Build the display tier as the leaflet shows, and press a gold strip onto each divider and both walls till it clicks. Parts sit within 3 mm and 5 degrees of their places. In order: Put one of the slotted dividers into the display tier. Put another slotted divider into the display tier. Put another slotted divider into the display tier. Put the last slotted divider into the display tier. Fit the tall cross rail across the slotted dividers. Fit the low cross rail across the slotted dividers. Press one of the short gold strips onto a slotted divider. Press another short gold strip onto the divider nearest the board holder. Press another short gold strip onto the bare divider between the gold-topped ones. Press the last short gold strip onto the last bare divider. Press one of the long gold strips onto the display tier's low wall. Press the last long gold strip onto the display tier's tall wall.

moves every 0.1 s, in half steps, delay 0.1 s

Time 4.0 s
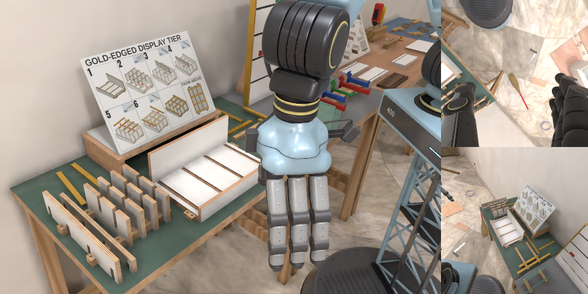C533 R531604365500600500516500401153t500408676i530590678m500590678r470590678e590481448

hold
R491500514500502500500t500503500i500497500m500497500r500497500
R475502536500506500500t500507500i500493500m500493500r500493500
R456504561500522500500t500510500i500490500m500490500r500490500
R443504578500544500500t500510500i500490500m500490500r500489500
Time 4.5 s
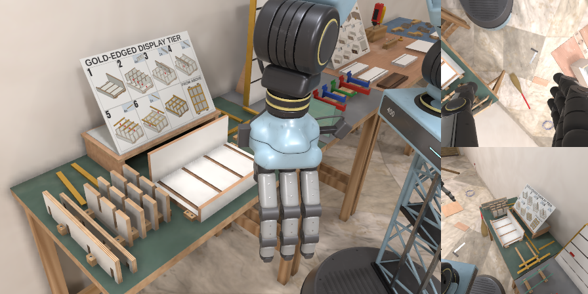C533 R528605370500600500512500401149t500413677i530585679m500585679r470585679e590481450

R439504580500562500500t500509499i500490499m500490499r500490499
R448504572500570500500t500508499i500489499m500489499r500490499
R454504565500572500500t500507500i500489500m500489500r500490500
R456504561500570500500t500506500i500490500m500490500r500489500
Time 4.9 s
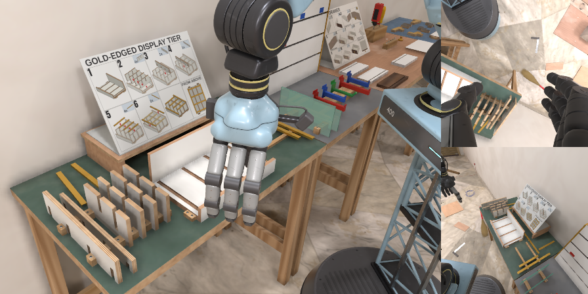C533 R516606386500600500467500406125t500423676i530571678m500571678r470571678e590481454

R456502561500570500500t500507500i500489500m500489500r500489500
R456504561502572500500t500508500i500489500m500489500r500488500
R455504559502572502500t500509499i500488500m500488500r500488500
R455504559500572502500t500509499i500488500m500488500r500488500
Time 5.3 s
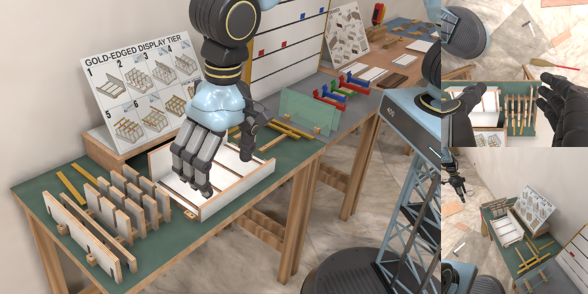C533 R506606398501600500424500435104t500431676i530558678m500558678r470558678e589481455

R457502558500572500500t500509500i500488500m500488500r500488500
R458502560500570500500t500510500i500488500m500488500r500489500
R457504558502570502500t500510500i500489500m500489500r500488500
R457504558502572502500t500511500i500488500m500488500r500488500
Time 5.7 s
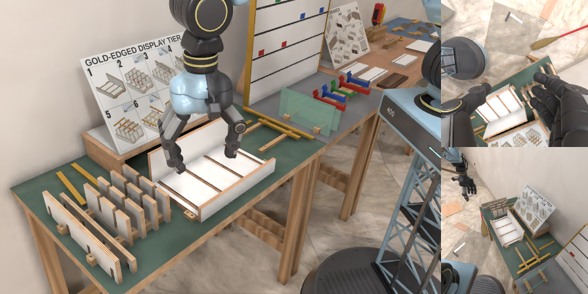C533 R497607411500600499401500483080t500441676i530544678m500544678r470544678e588482455

R457504558500572500500t500510500i500488500m500488500r500488500
R456504561500572500500t500511500i500488500m500488500r500488500
R456504561500572502500t500511500i500488500m500488500r500488500
R456502561500570502500t500512500i500488500m500488500r500489500
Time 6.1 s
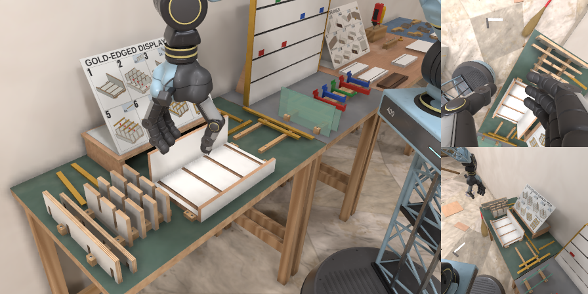C533 R487608423501600500407501536055t500453676i530530678m500530678r470530678e584484454

R458504560500570502500t500512500i500495500m500495500r500495500
R456506561500572500500t500512500i500495500m500495500r500495500
R455506559502572500500t500512500
R457510558502572500500t500513500r500498500
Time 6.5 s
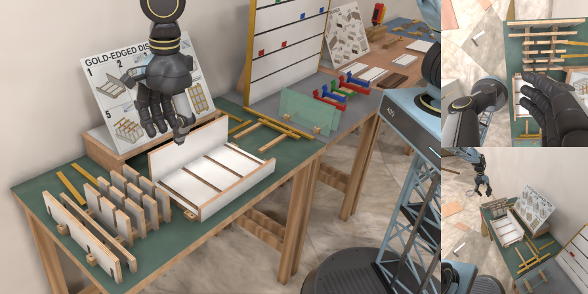C533 R478609436500600499438501578033t500466676i530522678m500522678r470522678e580487454

R459516558500572502500t500505498i500497499m500497499r500497499
R459520558500572502500t500517494i500490497m500490497r500490497
R459526556500572502500t500502500i500501500m500501500r500501500
R460534551502570500500t500503500i500499500m500499500r500499500
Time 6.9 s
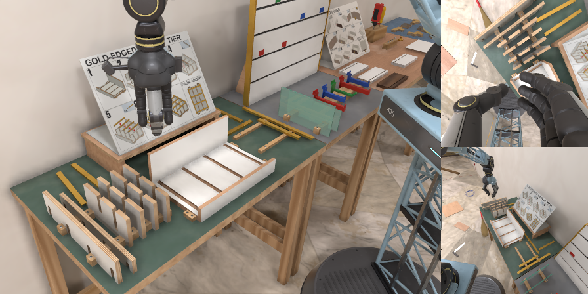C533 R469612448500600499487501599014t500479673i530516677m500516677r470516677e573493453

R463540549502570500500t500511496i500496498m500496498r500496498e463536498
R469548545500572502500t500499502i500503501m500503501r500503501
R471562545500572502500t500497502
R472580541500568502500
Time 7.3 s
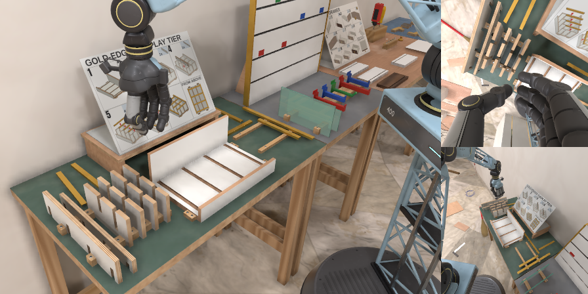C533 R461622458500600500539500592011t500483673i530517677m500517677r470517677e565501452

R473598534500554502500
R481610526500534502500
R491610516500516502500
R497600507
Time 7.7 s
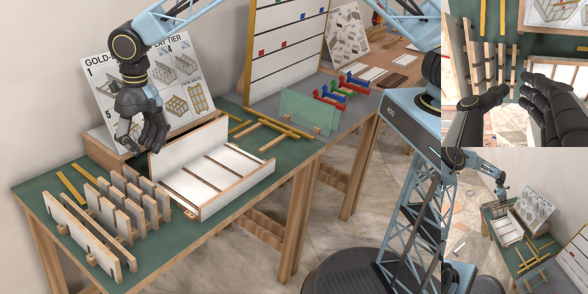C533 R456643465500600500568500574019t500478676i530520678m500520678r470520678e555514450

R500578502
R500554502
R500528500
R502510500
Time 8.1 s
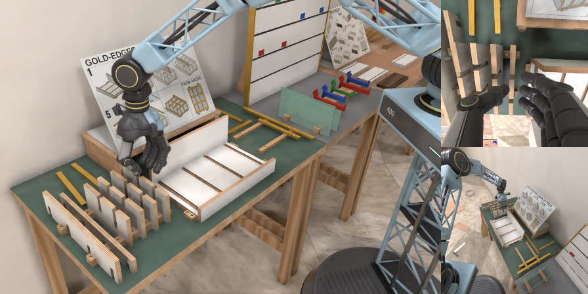C533 R455658465500600500568500573020t500478676i530520678m500520678r470520678e549523450

hold
hold
hold
R500504498
R497518497500498498500
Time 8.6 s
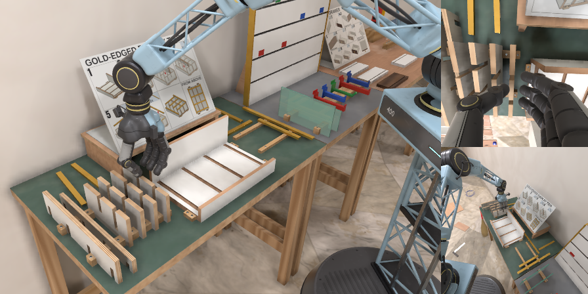C533 R456659465500600500568501573020t500478676i530520678m500520678r470520678e549523450

R497534495
R497538497
R500530498
R500514500
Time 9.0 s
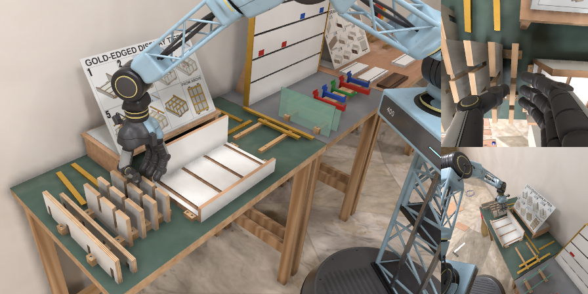C533 R455664464501600500567500574020t500478676i530520678m500520678r470520678e547527450

hold
hold
hold
R500500498502500500500t500503500i500496500m500496500r500496500
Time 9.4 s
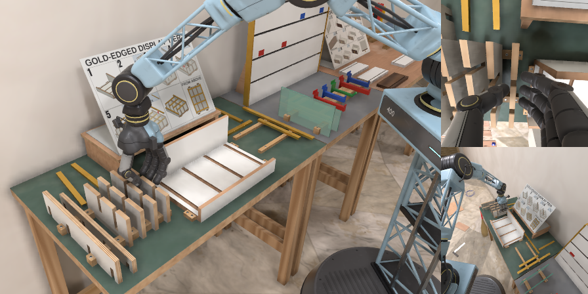C533 R455666464500600499567500574020t500478676i530520678m500520678r470520678e546528450

R497500495t500505500i500495500m500495500r500495500
Ri500495500m500495500r500495500
Rt500505500i500495500m500495500r500495500
Rt500505500i500495500m500495500r500495500
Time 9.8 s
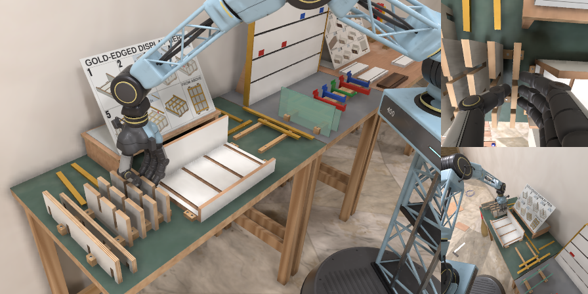C533 R455666464501600500568499574012t500481676i530516678m500516678r470516678e546529449

Rt500499500i500498500m500494500r500495500
Rt500504498i500498499m500498499r500498499
Rt500512495i500495497m500495497r500495497
R500498500t500519491i500492496m500493496r500493496
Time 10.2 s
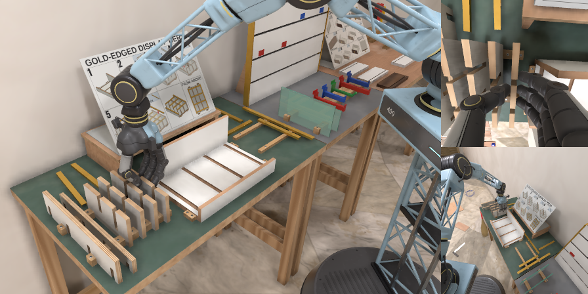C533 R455666464501600500567499574009t500481676i530514679m500513679r470513679e546529449

R500480500t500519491i500491496m500491496r500492496
R500458500r500491496
R502426502t500518492
R507402503
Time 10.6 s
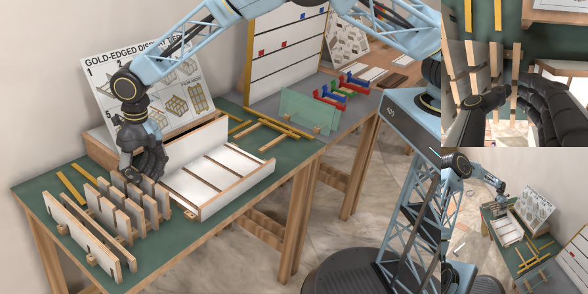C533 R455662464501600500567499574007t500484675i530514678m500514678r470514678e547527449

R518386506
R533386509502500498500
R554398515503500497500
R576414521503500497500
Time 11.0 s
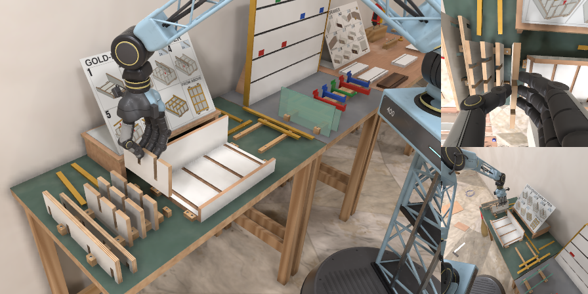C533 R458640465500600501567499574007t500484675i530514678m500514678r470514678e556512449

R596438529503500497500
R607462534503500495500
R614484537503500495500
R613494541505502495500
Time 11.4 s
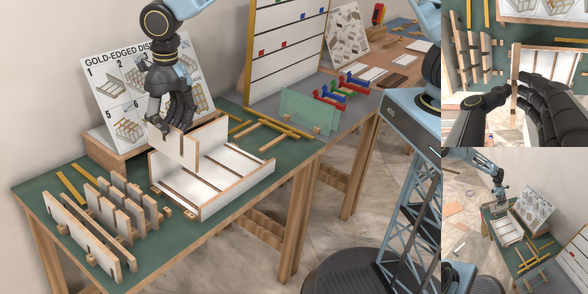C533 R477627471501600503567497574007t500484675i530514678m500514678r470514678e571495450

R611498552
R605498562503500495500
R598500575503500495500e546462535
R589498583503500495500e539468539
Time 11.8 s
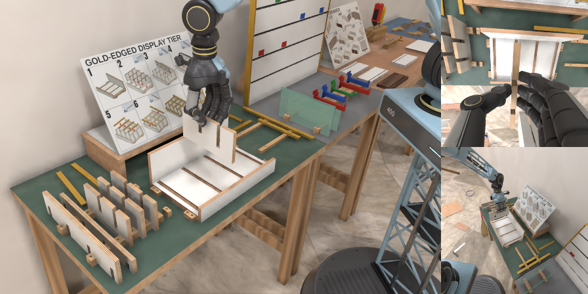C533 R500626481503600505568494573007t500484675i530514678m500514678r470514678e584484453

R577498592505500497500e528476537
R568500598505500497500
R561510604
R556520603503500497500
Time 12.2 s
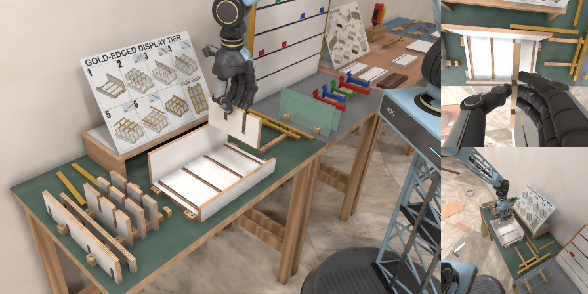C533 R517626501505600508568491573007t500484675i530514678m500514678r470514678e591478462

R547548588
R536576566503500497500
R521590541
R510584520
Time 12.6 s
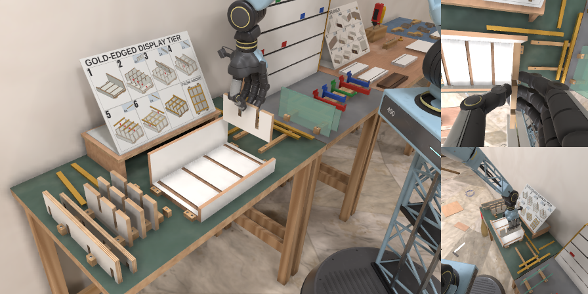C533 R527636519506599509568489573007t500484675i530514678m500514678r470514678e586481470

R505562505
R502540500
R500520498
hold
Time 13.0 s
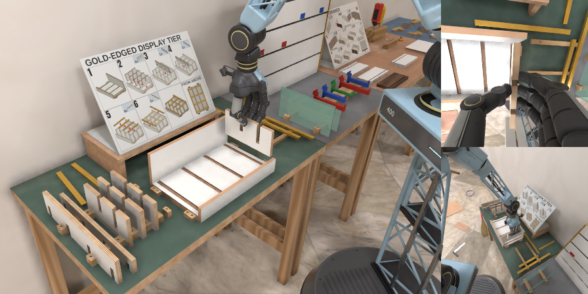C533 R529650522507599510568488573007t500484675i530514678m500514678r470514678e576488472

hold
hold
hold
R493510508502500498500
R488524513503500495500
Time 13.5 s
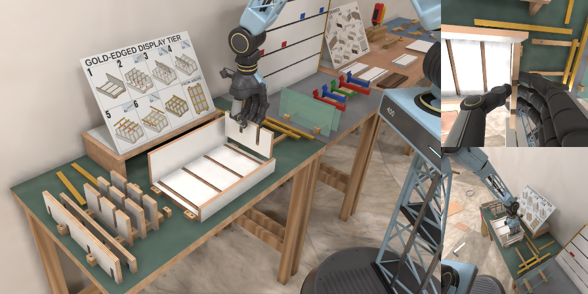C533 R529651522506599510568488573007t500484675i530514678m500514678r470514678e575488473

R490540510
R497544505
R502534502t500517493i500490497m500490496
R502520498502500502500
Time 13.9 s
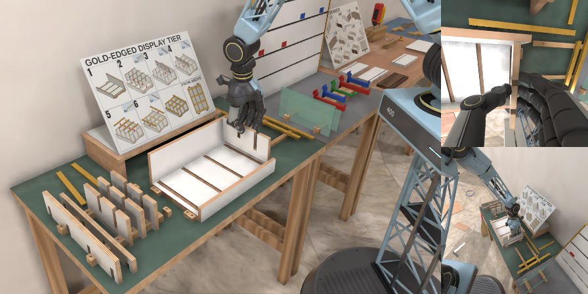C533 R527659524509599511567486573007t500484675i530514678m500514678r470514678e569494473

R501510496
R499504496
hold
R497500495
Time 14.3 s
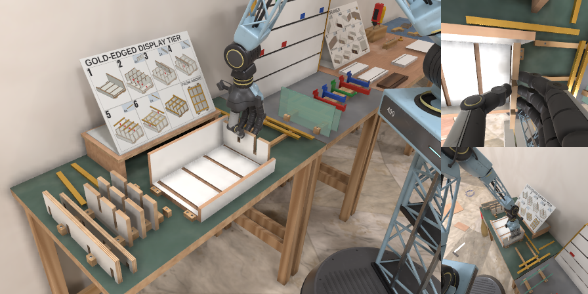C533 R527662524508599513567485572007t500484675i530514678m500514678r470514678e567496473

R496500493
R498500492
R502502498498500502500
R504502499497500503500
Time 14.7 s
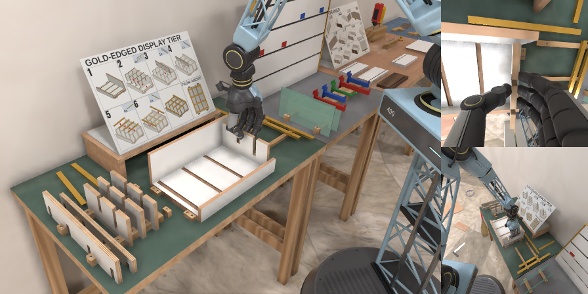C533 R526662523508599513567485572007t500484675i530513678m500514678r470514678e566496472

R507504505495500503500
R506506509493500504500
R509508512489500504500
R509506512489500504500
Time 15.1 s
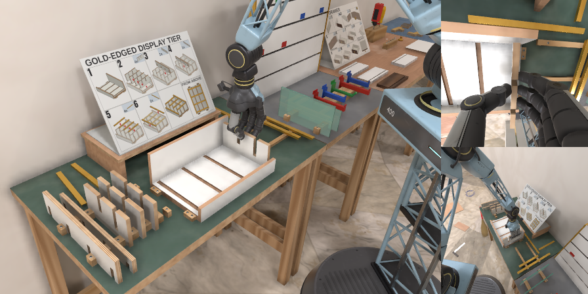C533 R527663523506599509568489573007t500484675i530513678m500514678r470514678e567495477

R506502509
hold
hold
hold
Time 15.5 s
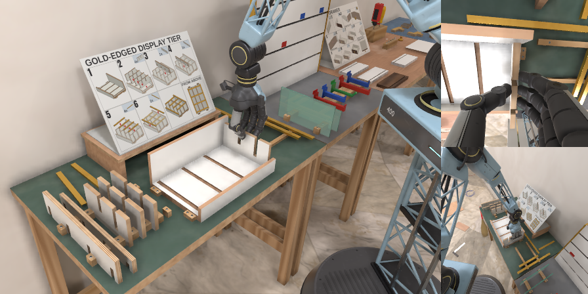C533 R528664525504600505568494573007t500484675i530513678m500514678r470514678e569495484

hold
Rt500509497i500495498m500495498r500495499
R500498500t500499500i500499500m500499500r500499500
R500496500i500501500m500501500r500501500
R500496500
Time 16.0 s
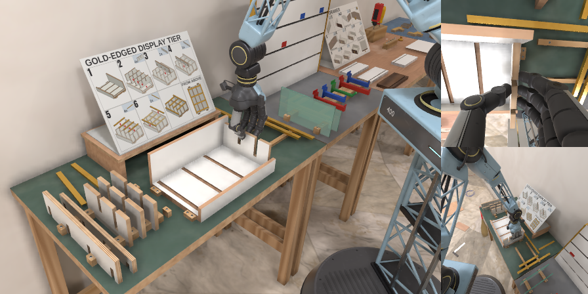C533 R528664525504600505568494573008t500483676i530514678m500514678r470514678e569494484

R500496500t500500499i500501500m500501500r500501500
Rt500499500i500501500m500501500r500501500
Rt500496500i500505500m500505500r500505500
Rt500496500i500504500m500504500r500504500
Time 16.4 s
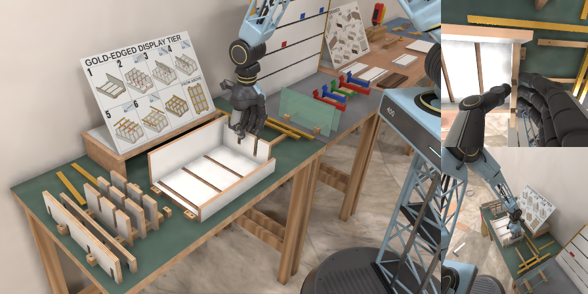C533 R528663525504600505568494573011t500481675i530515679m500516678r470516678e569494484

Ri500504500m500504500
R500496500t500499500
R500480500r500501500
R497460497
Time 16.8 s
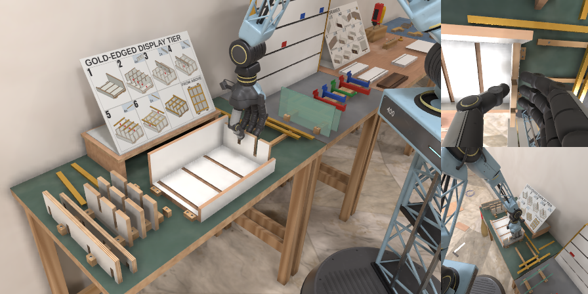C533 R528663525504600505568494573019t500478676i530520679m500520678r470519678e569494484

R480440482
R457432462t500499500
R431452443498500500500e510492459
R413482428e486512462
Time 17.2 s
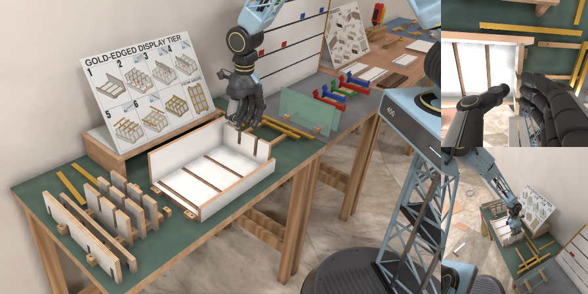C533 R524651521503600504568494573019t500478676i530520679m500520678r470520678e575489478

R404498424498500500500
R403502420
R405500420498500502500
R406500422
